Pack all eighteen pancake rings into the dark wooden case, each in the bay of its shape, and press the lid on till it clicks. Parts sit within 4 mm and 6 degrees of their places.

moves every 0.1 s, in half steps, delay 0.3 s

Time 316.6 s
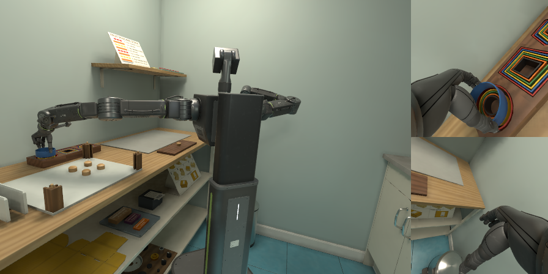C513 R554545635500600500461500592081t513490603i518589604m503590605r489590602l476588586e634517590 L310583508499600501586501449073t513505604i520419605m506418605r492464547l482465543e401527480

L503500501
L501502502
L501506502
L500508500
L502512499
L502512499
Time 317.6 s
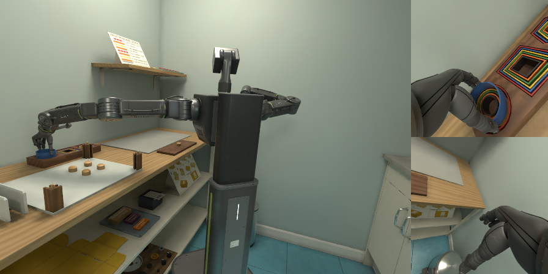C513 R554545635500600500461500592081t513490603i518589604m503590605r489590602l476588586e634517590 L310586508499600501586501449073t513505604i520419605m506418605r492464547l482465543e401528481

L504510498
hold
hold
hold
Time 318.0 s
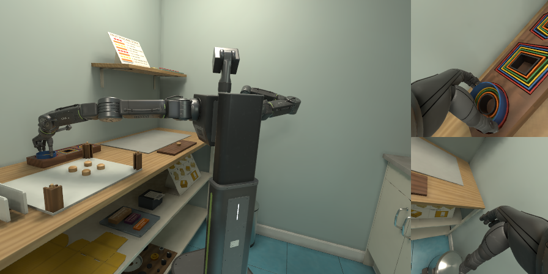C513 R554545635500600500461500592081t513490603i518589604m503590605r489590602l476588586e634517590 L310589508499600501586501449073t513505604i520419605m506418605r492464547l482465543e400528481

Lt501489502i499506501m500504500
Lt499503500i500500501m500501500l501500500
Lt499501500i500501500m500501500
Lt498501500m501500500
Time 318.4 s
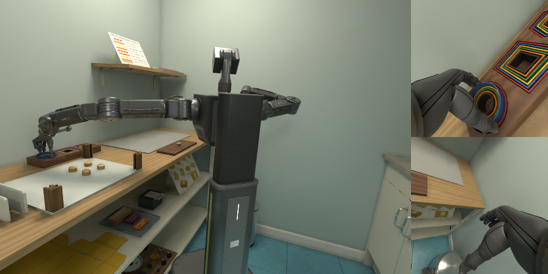C513 R554545635500600500461500592081t513490603i518589604m503590605r489590602l476588586e634517590 L310589508499600501586501449074t513505604i520419605m506418605r492464547l482465543e400528482

Lt498502499i500500499
hold
Lm499500500
Lt500502499m499500500
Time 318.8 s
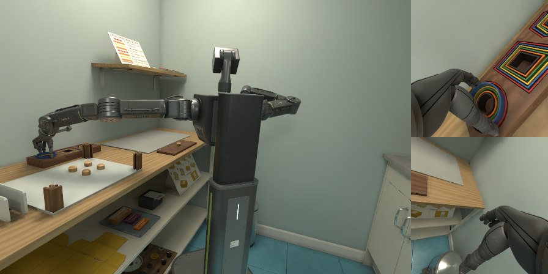C513 R554545635500600500461500592081t513490603i518589604m503590605r489590602l476588586e634517590 L310589508499600501586501449077t511509603i520419605m506418605r492464547l482465543e400528482

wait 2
Lt501500500i498500500m498494499
Lt501499501
Lm498494500
Lt500500501m499496500
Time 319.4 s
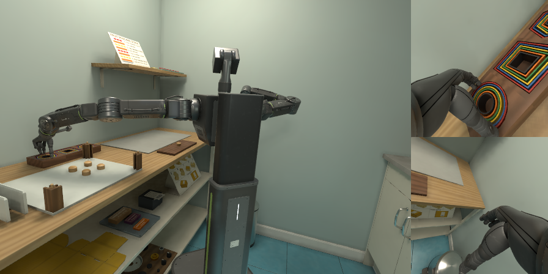C513 R554545635500600500461500592081t513490603i518589604m503590605r489590602l476588586e634517590 L310589508499600501586501449080t511511602i520419604m505418605r492464547l482465543e400528482

Lt500502499m500497500
Lt500503499m500497500
hold
Lm500498500
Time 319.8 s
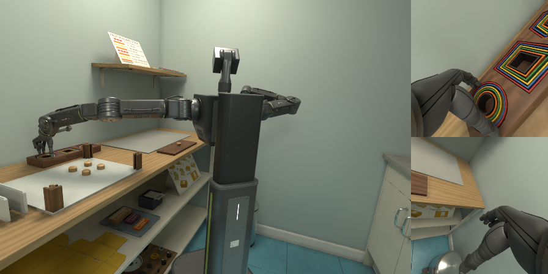C513 R554545635500600500461500592081t513490603i518589604m503590605r489590602l476588586e634517590 L310589508499600501586501449080t511511603i518419604m503411605r492464547l482465543e400528482

Lm500498500
Lm500498500
hold
hold
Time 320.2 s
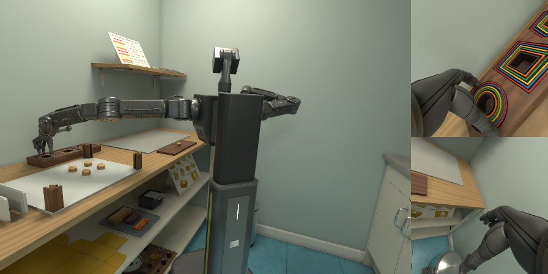C513 R554545635500600500461500592081t513490603i518589604m503590605r489590602l476588586e634517590 L310589508499600501586501449080t511513602i518419604m503407605r492464547l482465543e400528482

L502484499t501492503i502508501m502509501r500502508l500502507
L505472502t501486503m502515501
L519462511500502500500m502514500
L541458524500504500500t501489500i500504500m501511500
L572448545500508500500t500493500i500501500m500502500l500500501
L598436563500512500500t500498500i500504500m500502500e540484420
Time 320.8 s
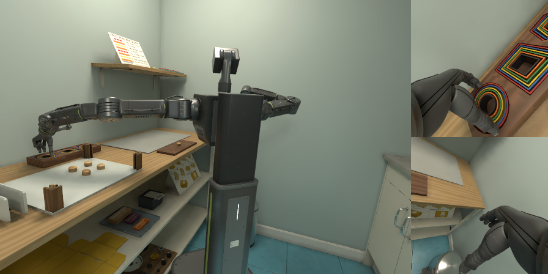C513 R554545635500600500461500592081t513490603i518589604m503590605r489590602l476588586e634517590 L311586509499600501586501448066t512502605i520426605m505419605r492466555l482467549e401527480

L616430576500514500500t500499500i500501500m500502500e547488423
L626434582502516499500t500497500m500505500
L631454587502516499500t500498500i500499500m500505500
L636476589502516499500t500497500
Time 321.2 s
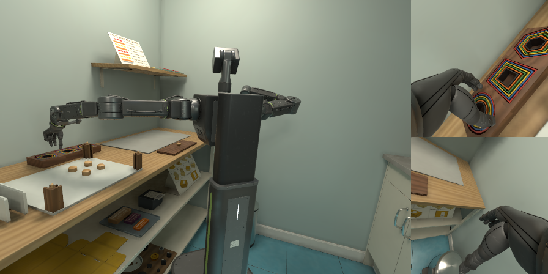C513 R554545634500600500461500592081t513490603i518589604m503590605r489590602l476588586e634517590 L326576520499600500582501443057t513497605i520429605m505424605r492466555l482467550e407525468

L639490589501516497500t500497500i500502500
L641498590501516497500t500500499i500499500
L641504590501518497500t500499500i500501500m500502500e503498496
L641512590501518497500i500499500m500501500e492504511
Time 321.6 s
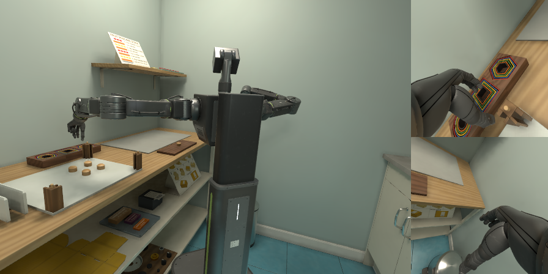C513 R554545635500600500461500592081t513490603i518589604m503590605r489590602l476588586e634517590 L345571532498600501578502437052t513494605i520429605m505428605r492466555l482467550e412523461

L640516591501518497500m500499500e485508519
L640520591501516497500m500499500e476506532
L640522591501516497500e468510543
L640522591501516497500
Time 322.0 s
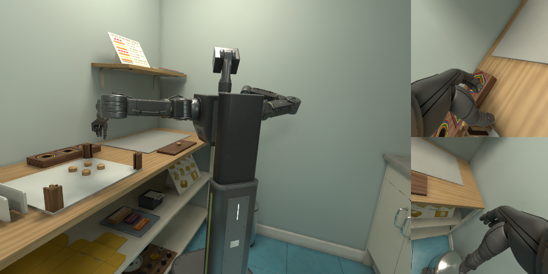C513 R554545635500600500461500592081t513490603i518589604m503590605r489590602l476588586e634517590 L367572548498600501572502430051t513493605i520429605m505429605r492466555l482467550e412522461

L639522589501518497500
L639520589501518497500
L636520589499518498500
L636520589499516498500
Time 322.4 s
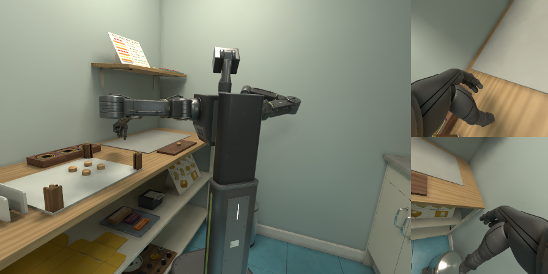C513 R554545635500600500461500592081t513490603i518589604m503590605r489590602l476588586e634517590 L392577565499600501564502423051t513493605i520429605m505428605r492466555l482467550e406524469

L636520589500516500500
L638520588502516499500
L638520588502516499500e480528662
L638520588502516499500e493524669
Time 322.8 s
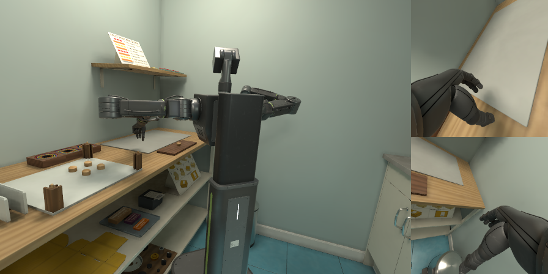C513 R554545635500600500461500592081t513490603i518589604m503590605r489590602l476588586e634517590 L414580580499600500557501418051t513493605i520429605m505428605r492466555l482467550e398527488

L636520589502516499500e512508680
L638520588502516499500e527484683
Re502498499 L638520588500516500500e546460685
Re500498500 L631520584500516500500e563442676
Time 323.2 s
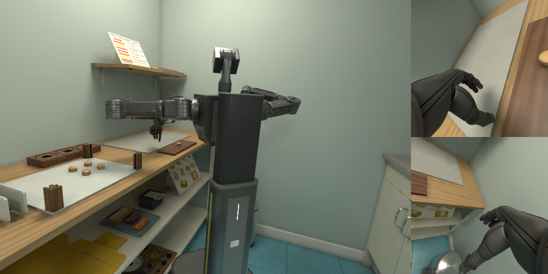C513 R554545635500600500461500592081t513490603i518589604m503590605r489590602l476588586e634517590 L434583593499600501550501414051t513493605i520429605m505428605r492466555l482467550e396531516

L606516570500514500500e563446640
L576514549e554454598
L541508524502506499500e533470553
Le515486521
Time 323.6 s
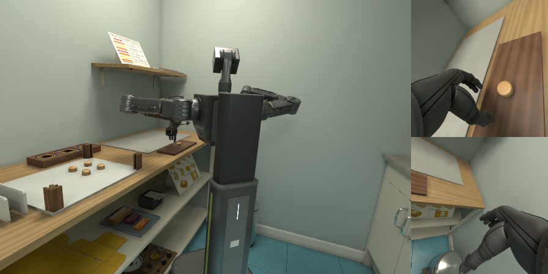C513 R554545635500600500461500592081t513490603i518589604m503590605r489590602l476588586e634517590 L457587609499600501542501409051t513493605i520429605m505428605r492466555l482467550e404524545

L504500500
hold
hold
hold
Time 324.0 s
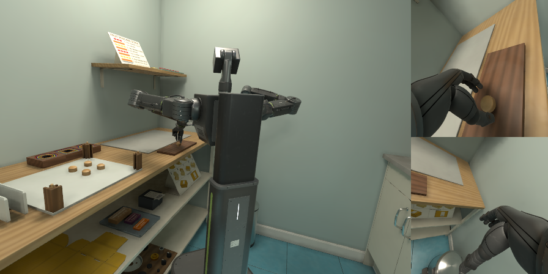C513 R554545635500600500461500592081t513490603i518589604m503590605r489590602l476588586e634517590 L461588611500600501540501408051t513493605i520429605m505428605r492466555l482467550e408520551

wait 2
L496500496
hold
L496500496
hold
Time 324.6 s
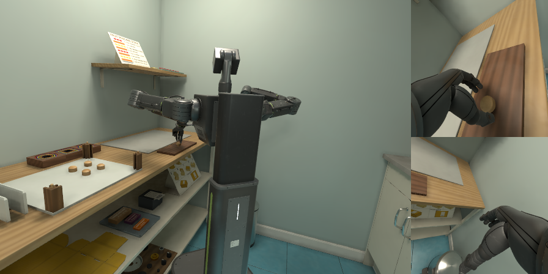C513 R554545635500600500461500592081t513490603i518589604m503590605r489590602l476588586e634517590 L461588611500600501540501408051t513493605i520429605m505428605r492466555l482467550e408521551

hold
hold
L499500498
L500504500e506488508
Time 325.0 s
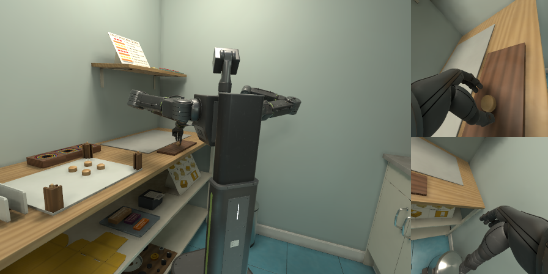C513 R554545635500600500461500592081t513490603i518589604m503590605r489590602l476588586e634517590 L460588611500600501540501408051t513493605i520429605m505428605r492466555l482467550e408521551

L502514499e508488512
L501522497e508492512
L501526497e507504510
L499522498e506508508
L499514498
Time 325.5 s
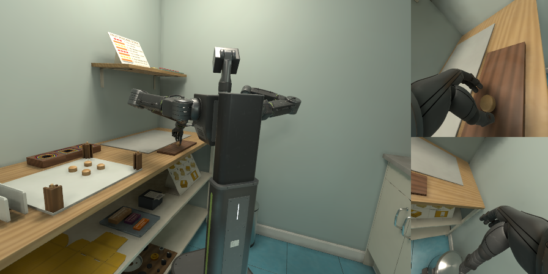C513 R554545635500600500461500592081t513490603i518589604m503590605r489590602l476588586e634517590 L460591611500600501540501408051t513493605i520429605m505428605r492466555l482467550e409519552

hold
hold
hold
Lt500499500i500503500m500503500
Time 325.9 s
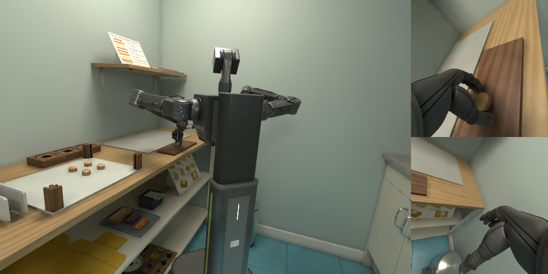C513 R554545635500600500461500592081t513490603i518589604m503590605r489590602l476588586e634517590 L460593611500600501540501408051t513493605i520429605m505428605r492466555l482467550e409520553

Lt500496500i500505500m500505500
Lm500505500
Li500505500m500505500
Lt500496500i500505500m500505500
Lt500496500i500505500m500505500
Lt500496500i500505500m500505500
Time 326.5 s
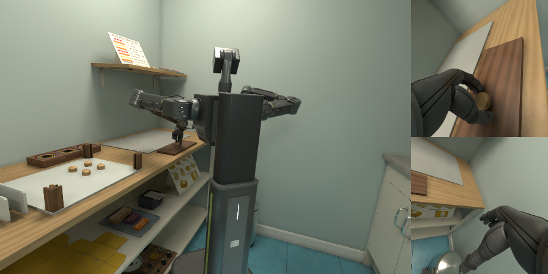C513 R554545635500600500461500592081t513490603i518589604m503590605r489590602l476588586e634517590 L460593611500600501540501408043t513489605i520434605m505434605r492466555l482467550e409520553

Lt500496500i500505500m500505500
Lt500495500i500505500m500505500
Lt500495500i500505500m500505500
Lt500495500i500505500m500501500
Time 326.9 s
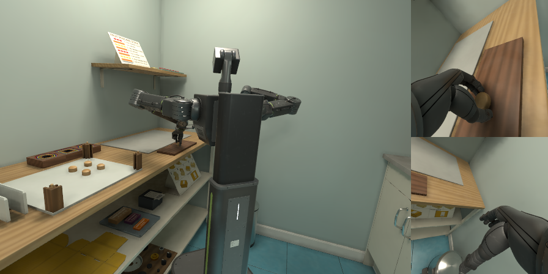C513 R554545635500600500461500592081t513490603i518589604m503590605r489590602l476588586e634517590 L460593611500600501540501408031t513484605i520441605m505440605r492466555l482467550e409520553

Lt500498500i500501500m500501500
Lt500493498i500503499m500504498l500500499
Lt501487497i499506498m500507497r500500497l500500498
L499498498t501484496i499508498m500509497l501500498
L499486498l501500498
L499468498i499508498r500500498l501499498
L499438498t501484496r500500498e500456491
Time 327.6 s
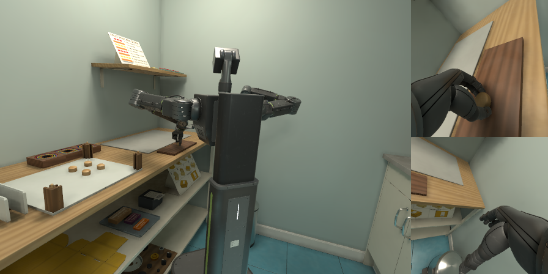C513 R554545635500600500461500592081t513490603i518589604m503590605r489590602l476588586e634517590 L460593611500600501540501408025t513481605i520443605m505442605r492466554l482467549e409520553

L497418495r500500498l500500498e502430486
L485426487e496436475
L466448477r500500498l500500498e482456455
L435466463e462480423
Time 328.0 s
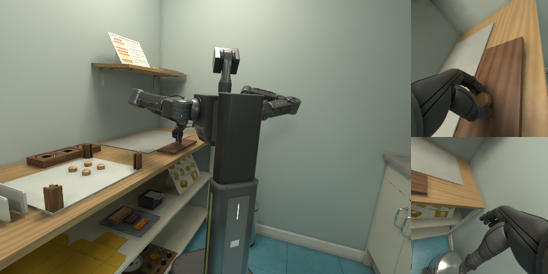C513 R554545635500600500461500592081t513490603i518589604m503590605r489590602l476588586e634517590 L460588612500600501540501408024t513481605i520444605m506443605r492466551l483466547e409515552

L407470448
L391468438r500499498l500499498
L386466432501500502500
L386468432
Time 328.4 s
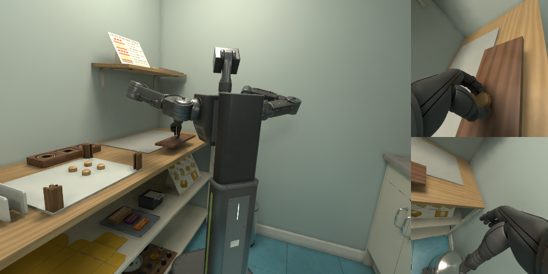C513 R555545635500600500461500592081t513490603i518589604m503590605r489590602l476588586e634517590 L452578607500600501540501408024t513481605i520444605m506443605r492466549l482466545e404509541

L386468434
L386468434
L386468434t502484496r499499499
L386468434501498502500
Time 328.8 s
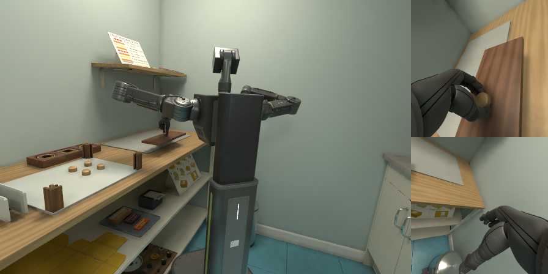C513 R554545635500600500461500592081t513490603i518589604m503590605r489590602l476588586e634517590 L433573596499600502540502408024t513481605i520444605m506443605r492465548l482465543e397513515

L385466435
L385466435
L385468435501500502500
L384474433
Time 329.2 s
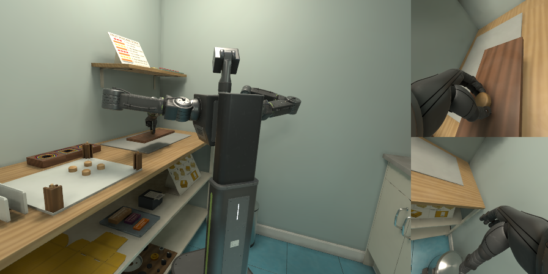C513 R554545635500600500461500592081t513490603i518589604m503590605r489590602l476588586e634517590 L417569587499600502540502408024t513481605i520444605m506443605r491464547l482465543e397522491

L384482433e530552436
L384488433
L384494433499500503500
L384496433
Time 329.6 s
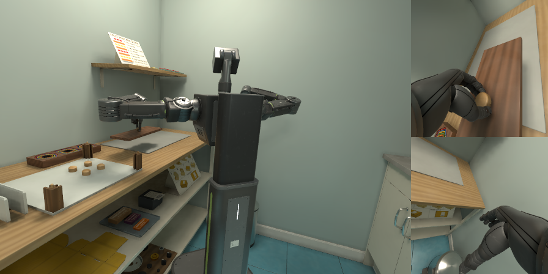C513 R554545635500600500461500592081t513490603i518589604m503590605r489590602l476588586e634517590 L397564576499600503540503408024t514481605i520444605m506443605r491464547l482465543e402531477

L384496433
L384496433502498504500e511516486
L384498433e507514492
L384496433e502508499
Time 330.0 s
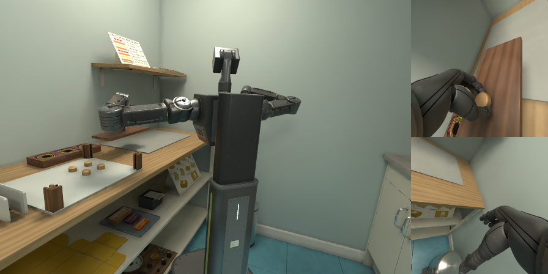C513 R554545635500600500461500592081t513490603i518589604m503590605r489590602l476588586e634517590 L376563564498600503540503408024t514481605i520444605m506443605r491464547l482465543e406536471

L384496433e494498510
L384496433
L382496434
L382496434
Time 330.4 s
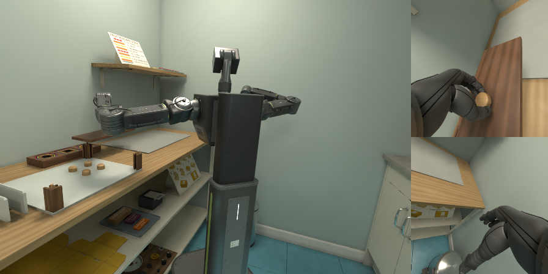C513 R554545635500600500461500592081t513490603i518589604m503590605r489590602l476588586e634517590 L359563554498600504540504409024t514481605i520444605m506443605r491464547l482465543e407538470

L385498435500500504500
L390510436
L400524443
L422532456
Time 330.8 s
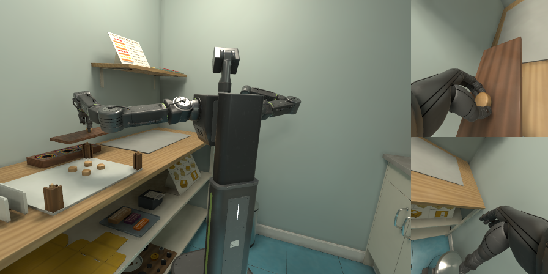C513 R554545635500600500461500592081t513490603i518589604m503590605r489590602l476588586e634517590 L337564541498600504540505409024t514481605i520444605m506443605r491464547l482465543e404534475

L447534470499498503500
L472542485t500484496
L490552494
L498558496
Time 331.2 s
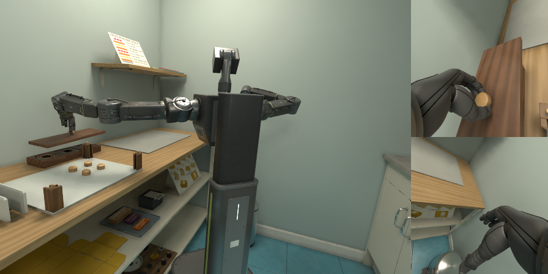C513 R554545635500600500461500592081t513490603i518589604m503590605r489590602l476588586e634517590 L323568534497600505540505408024t514481605i520444605m506443605r491464547l482465543e400527483

L501554497
L502538499
hold
hold
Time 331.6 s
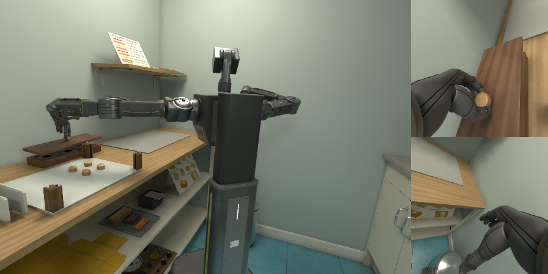C513 R554545635500600500461500592081t513490603i518589604m503590605r489590602l476588586e634517590 L321578532497600504540505409024t513481605i520444605m506443605r491464547l482465543e399527485

L504496498
hold
hold
hold
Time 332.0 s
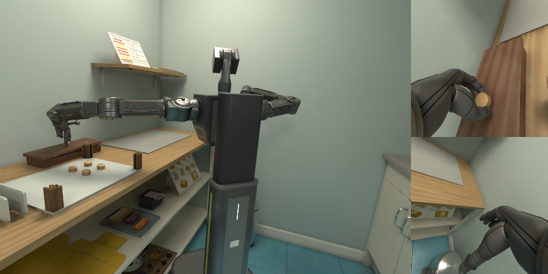C513 R554545635500600500461500592081t513490603i518589604m503590605r489590602l476588586e634517590 L321581532496600504541505409024t513481605i520444605m506443605r491464547l482465543e399527486

hold
L505494502
hold
L507494501
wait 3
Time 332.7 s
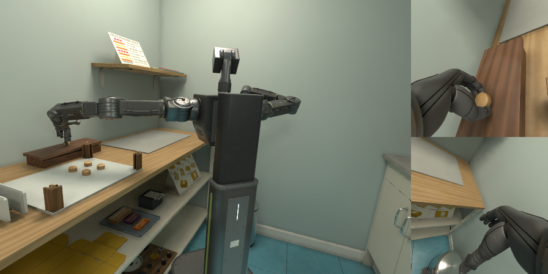C513 R554545635500600500461500592081t513490603i518589604m503590605r489590602l476588586e634517590 L321581533496600504541505409024t513481605i520444605m506443605r491464547l482465543e399527485

L503500501501500502500
L504504503500502504500
L503510501
L504510500500500504500
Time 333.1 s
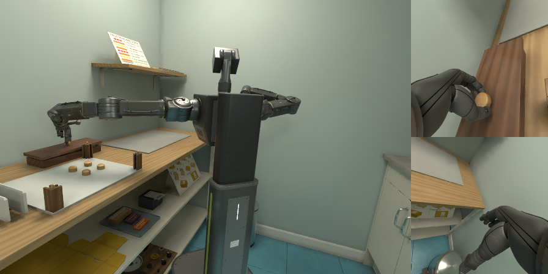C513 R554545635500600500461500592081t513490603i518589604m503590605r489590602l476588586e634517590 L321581533496600504541506409024t513481605i520444605m506443605r491464547l482465543e399527485

L504510498
L504506498
L501502502
L500498504
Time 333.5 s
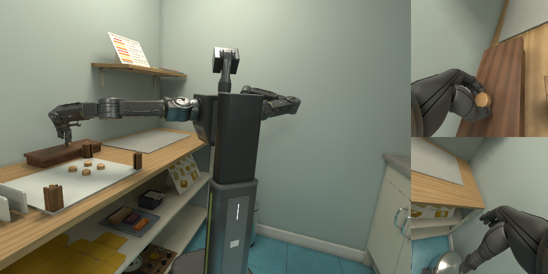C513 R554545635500600500461500592081t513490603i518589604m503590605r489590602l476588586e634517590 L321583533494600504540506409024t513481605i520444605m506443605r491464547l482465543e399528484

L499496507
L501498506
L500500504499500498500
L501502502496500497500
